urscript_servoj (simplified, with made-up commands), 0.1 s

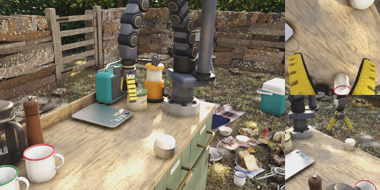R joints -34 11 -6 24 14 17 32, 318 264 196, 0 0 -100, 0 100 0, 76. Camera 528 1092 500, -28 -90 -34, -96 29 1
servoj([-0.6002, 0.1961, -0.1113, 0.4201, 0.2457, 0.2913, 0.5656])
rq_move(36)

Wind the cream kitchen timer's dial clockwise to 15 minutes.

servoj([-0.7088, 0.1984, -0.1301, 0.4442, 0.3130, 0.2585, 0.6301])
rq_move(45)
